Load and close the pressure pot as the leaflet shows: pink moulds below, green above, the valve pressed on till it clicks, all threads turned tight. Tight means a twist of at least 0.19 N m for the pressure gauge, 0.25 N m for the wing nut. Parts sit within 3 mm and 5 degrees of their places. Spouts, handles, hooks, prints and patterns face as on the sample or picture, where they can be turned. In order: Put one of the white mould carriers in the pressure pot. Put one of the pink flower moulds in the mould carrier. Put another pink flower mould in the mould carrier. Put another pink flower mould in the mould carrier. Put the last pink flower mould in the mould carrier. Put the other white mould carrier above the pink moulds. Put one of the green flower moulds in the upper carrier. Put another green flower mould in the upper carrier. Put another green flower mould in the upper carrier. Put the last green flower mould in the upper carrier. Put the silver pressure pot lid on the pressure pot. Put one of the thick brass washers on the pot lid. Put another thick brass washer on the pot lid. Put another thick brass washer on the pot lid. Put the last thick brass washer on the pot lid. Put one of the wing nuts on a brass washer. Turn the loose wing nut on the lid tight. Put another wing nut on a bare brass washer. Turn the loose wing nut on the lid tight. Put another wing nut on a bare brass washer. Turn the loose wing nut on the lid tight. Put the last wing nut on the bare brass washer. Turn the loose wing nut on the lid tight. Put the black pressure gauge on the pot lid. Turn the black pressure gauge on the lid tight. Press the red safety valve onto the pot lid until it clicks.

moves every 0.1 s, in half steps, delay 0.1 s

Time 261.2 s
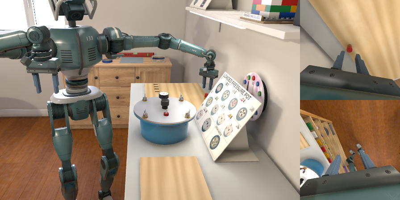C523 R402585469500600500400500503058e329548479 L592635622500600500427500568034e521564638

hold
hold
L500508500
L499520497
L500536496
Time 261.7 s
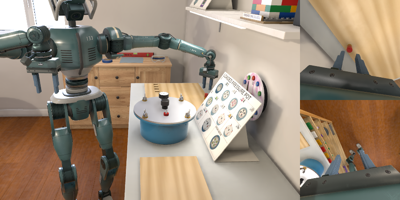C523 R402585469500600500400500503058e329548479 L592636622500600500427500568034e521564638

L500548496501502498500
L500550496
L501544498
L500532500
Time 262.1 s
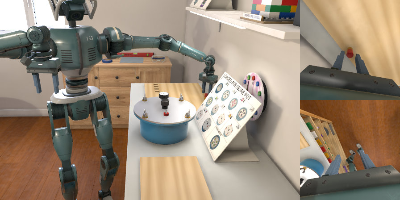C523 R402585469500600500400500503058e329548479 L592645621500600500427500569034e522566635

L499522502
L500510500
hold
L500500500
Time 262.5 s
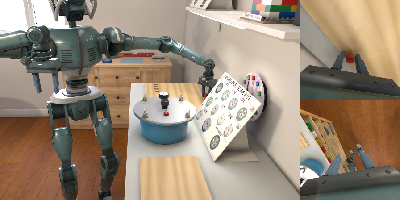C523 R402585469500600500400500503058e329548479 L592650621500600500427500569034e523567633

L500500500500500500466
hold
hold
hold
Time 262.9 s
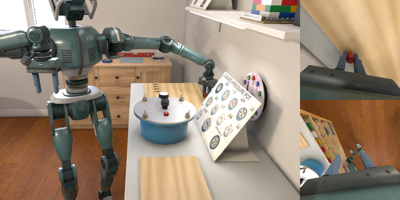C523 R402585469500600500400500503058e329548479 L592650621500600500427500569022e523568632

hold
hold
L500488500
L498470496
L489448481
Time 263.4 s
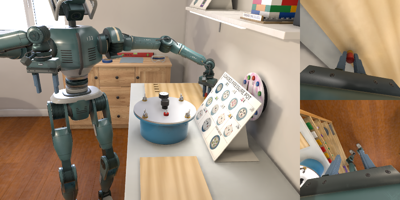C523 R402585469500600500400500503058e329548479 L592648621500600500427500569021e523567633

L476434463
L462436440
L451446421
L446456410499500502500
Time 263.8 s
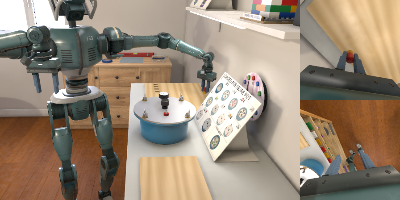C523 R402584469500600500400500503058e329548479 L586635611501600500427500569021e520563641

L443460408
L443462408
L443462408
L443462408
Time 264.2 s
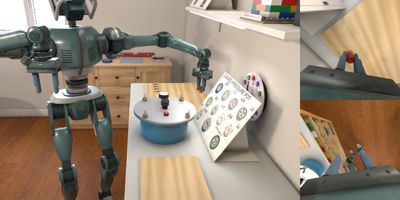C523 R402585469500600500400500503058e329548479 L574627592501600500427500569021e519562642

L444460407
L443460408
L443462408
L444462409
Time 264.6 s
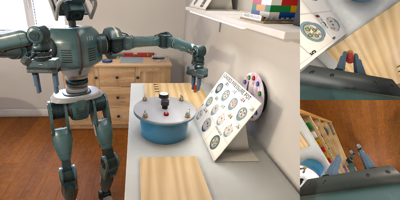C523 R402585469500600500400500503058e329548479 L563618573501600500427500569021e522562637

Re500502500 L445460408e517492444
L443464408e516488439
L442466405
L441472407
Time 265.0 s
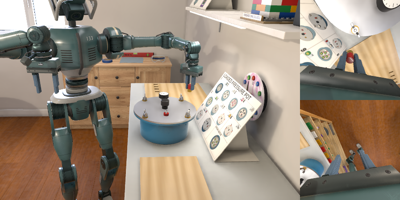C523 R402584469500600500400500503058e329548479 L551610553500600501427500569021e525561625

L442476405
L440480404
L440482404
L440486404
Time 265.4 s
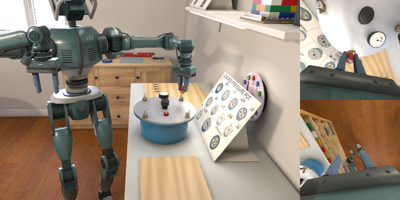C523 R402585469500600500400500503058e329548479 L538605533500600501427500569021e527560608

L440488404e488486409
L440488404e481482412
L442486405e475488410
L447490416498500499500e473492421
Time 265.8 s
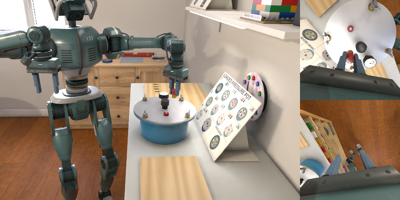C523 R402585469500600500400500503058e329548479 L525602510500600501427499569021e524557584

L456496431e474496433
L475506458
L487516480
L496514495
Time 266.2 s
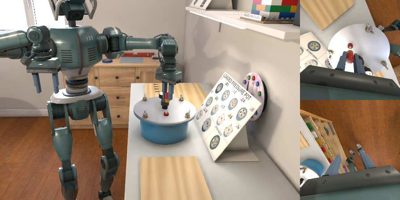C523 R402585469501600500400500503058e329548479 L518603500500600500427500569021e520556575

hold
hold
L500514500
L502528501
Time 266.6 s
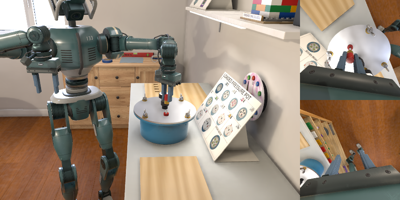C523 R402585469500600500400500503058e329548479 L518604499500600500427500569021e520557574

L501538503
L499538502
L499532502
L500524500
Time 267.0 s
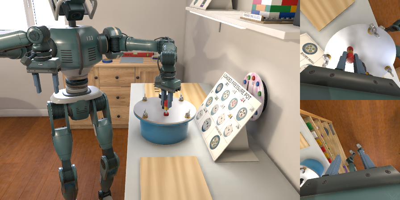C523 R402585469500600500400500503058e329548479 L518612500500600500427500569021e520560575

L500524500
L500528500
L502534501
L502538501
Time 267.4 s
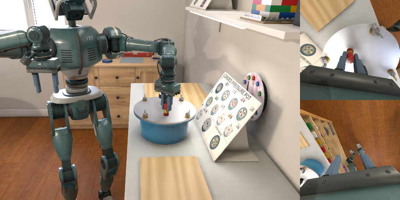C523 R401584470501600500400501503058e329548479 L518615500501600499427501569021e520562575

L502536501
L502530501502500501500
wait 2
L502522501
L502512501
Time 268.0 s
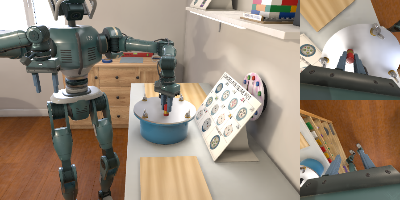C523 R401584470501600500400501503058e329548479 L518616500500600499427501569021e520563575

L502504501
L502496501
hold
L500494500
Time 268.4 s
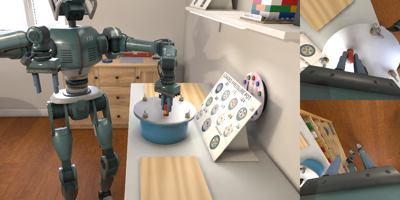C523 R402585469500600501400500503058e329548479 L518616500500600500427500569021e520563575

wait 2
L502496501500500500513
hold
L499496502
hold
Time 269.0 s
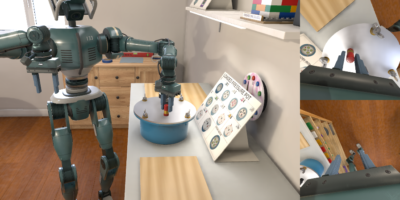C523 R402584469500600500400500503058e329548479 L518616500500600500427500569034e520562575

hold
L500502500
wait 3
L500488500
L500474500
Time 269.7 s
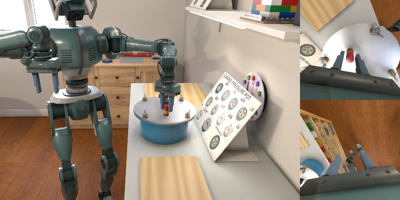C523 R402585469500600500400500503058e329548479 L518616500500600500427500569034e520562575

L498456499
L493446503
L475448513
L455460526
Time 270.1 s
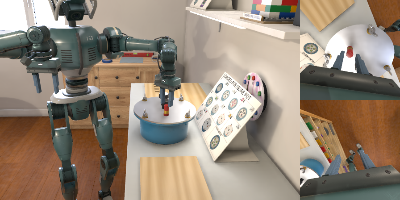C523 R402585469500600500400500503058e329548479 L518607500500600500427500569034e520559575

L435464539
L420464546500500500540
L414462549502500501540e505480518
L412460548501500503540e503476514
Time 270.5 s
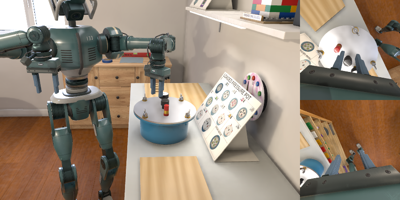C523 R402585469500600501400500503058e329548479 L505599507501600499428501569035e522556579

L412460548502500501536
L414462549
L420466543
L430470538
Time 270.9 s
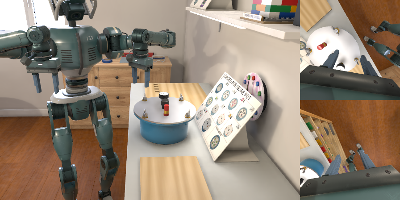C523 R402584469500600500400500503058e329548479 L486591517501600500428501569071e522551581

L448476529
L468486517
L486494507
hold
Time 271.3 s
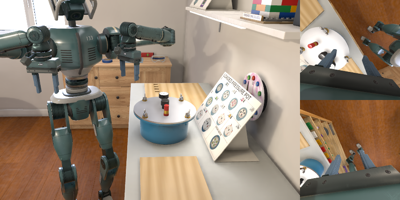C523 R402585469500600500400500503058e329548479 L475586523501600500428501569080e521549580

hold
L500500500
hold
hold
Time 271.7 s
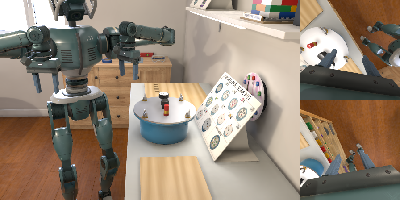C523 R402585469500600500400500503058e329548479 L475586524500600500428500569080e521548580

hold
hold
hold
hold
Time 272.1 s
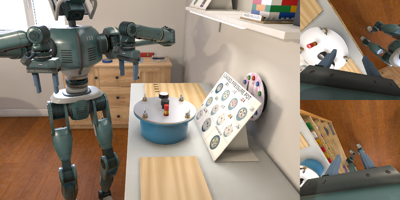C523 R402585469500600500400500503058e329548479 L475586524500600500428500569080e521548580

done
